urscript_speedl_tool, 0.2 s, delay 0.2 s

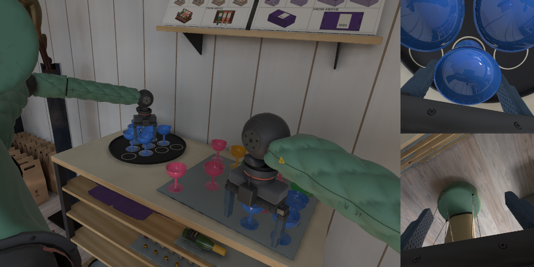R 132 376 430, 0 100 0, 72 0 -69, 110. L -256 514 1200, 0 100 -1, 94 0 33, 85. Base. Camera 611, 2 37 93, 100 -6 0

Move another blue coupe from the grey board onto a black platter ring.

speedl(in_tool([0.000, 0.000, 0.000, 0.00, 0.00, 0.00]), a=5) # right
rq_move(0) # right
speedl(in_tool([0.000, -0.002, -0.011, 0.00, 0.00, 0.00]), a=5) # left
rq_move(4) # left
set_base([0.000, 0.000, 0.00])
